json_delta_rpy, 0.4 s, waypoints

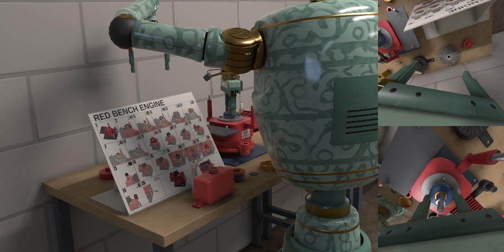R 478 106 926, 0 0 -100, 100 -10 0, 53. L 471 403 1112, 0 0 -100, 0 100 0, 110. Base. Camera -992 684 1263, 94 -26 -24, -28 -96 -5

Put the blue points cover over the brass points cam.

{"right": {"position": {"x": 0.1, "y": 0.6, "z": 25.8}, "rotation": {"roll": 0.0, "pitch": 0.1, "yaw": 0.0}, "grip": 0.58}, "left": {"position": {"x": 12.7, "y": 18.1, "z": -65.6}, "rotation": {"roll": 0.2, "pitch": -0.3, "yaw": 16.4}, "grip": 0.64}, "base": {"forward": 0.0, "left": -0.1, "turn_left": 0.0}}
